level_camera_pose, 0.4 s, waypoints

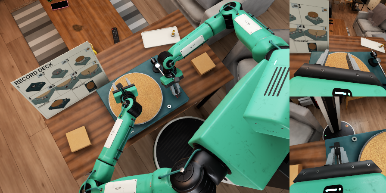R 175 1127 376, 32 81 -50, -84 0 -54, 18. L -119 1047 395, -32 55 78, 92 0 38, 60. Base. Camera 1247, 0 96 29, 100 0 0
R544782344532581450416500446018 L470762349468555578592500538060 B500500500

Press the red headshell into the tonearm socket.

R544782344532581450416500446035 L470762349468555577592500538060
